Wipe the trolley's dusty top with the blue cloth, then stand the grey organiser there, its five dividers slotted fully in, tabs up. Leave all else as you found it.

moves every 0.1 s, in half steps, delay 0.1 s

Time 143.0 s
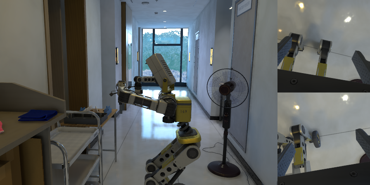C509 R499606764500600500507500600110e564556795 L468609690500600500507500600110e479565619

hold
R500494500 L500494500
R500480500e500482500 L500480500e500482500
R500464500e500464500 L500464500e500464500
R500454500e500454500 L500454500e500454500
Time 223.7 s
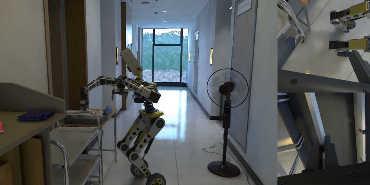C509 R369637791500600500511500599006e401563852 L459589716483584552595501531099e529573661

R503504499499500497500
R503510499498500495500
R503512499498500495500
R500510500500500496500
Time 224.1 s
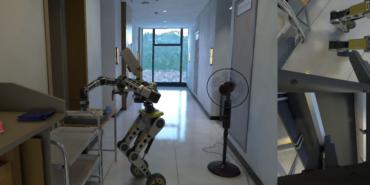C509 R369638791502600500511500599006e401564852 L459589716483584552595501531099e529573661

R500510500
R498510499
R497508501
R496506503
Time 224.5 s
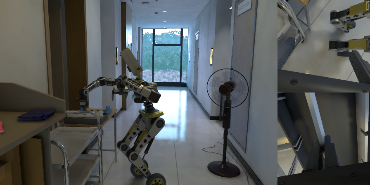C509 R369640791504600500511500599006e401565851 L459589716483584552595501531099e529573661

R497506501501500503500
R500508500500500504500
R501510498501500507500
R502514501
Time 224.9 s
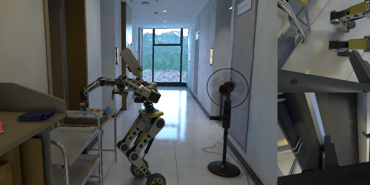C509 R368642791502600500511500599006e401566851 L459589715483584552595501531099e529573661

R502520501
R502524501
R500528500
R500530500
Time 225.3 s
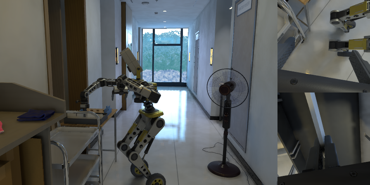C509 R369647791501600500511500599006e400567851 L459589716483584552595501531099e529573661

R500530500
R500526500
R500522500
R500518500e498502492
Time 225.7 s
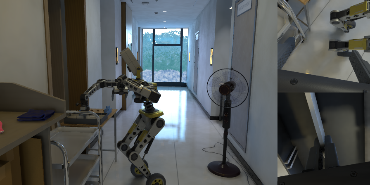C509 R369653791501600500511500599006e400571850 L459589716483584552595501531099e529573661

R502512501
R502510501500500500500
hold
hold
R502512501500500500521
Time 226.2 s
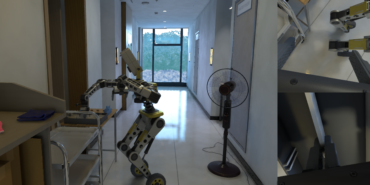C509 R369653791500600500511500599006e400570849 L459589716483584552595501531099e529573661

hold
hold
hold
R500494500
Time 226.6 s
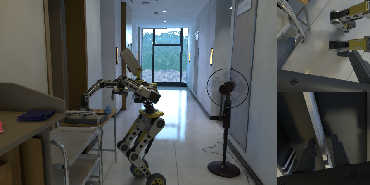C509 R369655791500600500511500599027e400571849 L459589716483584552595501531099e529573661

R500480500
R500460500
R498432499
R503412504500502500500
